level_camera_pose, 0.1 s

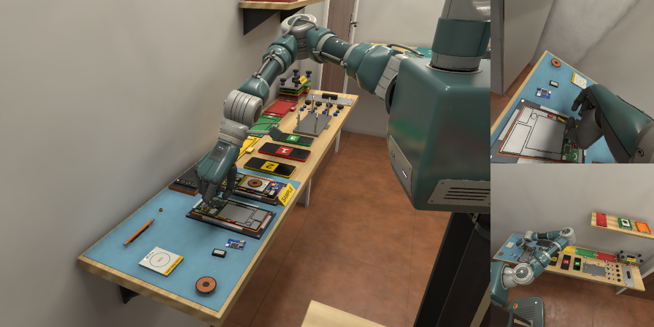R -57 466 666, -1 100 1, -60 0 -80, 5, tips 17 33 106, 18 61 108, 6 43 74, -10 40 66, -21 39 60. Base. Camera 1325, 0 48 88, 100 0 0
R486617417499600501440500420005t500500500i500500500m500500500r500500500l500500500 B500500500

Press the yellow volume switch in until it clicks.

R486617417499600501440500420003i500499500l501500500
